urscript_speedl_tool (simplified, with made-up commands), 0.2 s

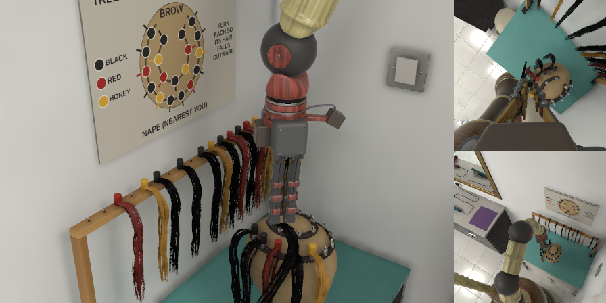R 89 485 745, 0 100 0, -14 0 99, 12. Base. Camera 1543, 0 45 89, 100 0 0

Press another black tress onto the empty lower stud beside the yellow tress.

speedl(in_tool([-0.249, -0.022, 0.022, 0.01, 0.00, 0.14]), a=5)
rq_move(255)
set_base([0.000, 0.000, 0.00])
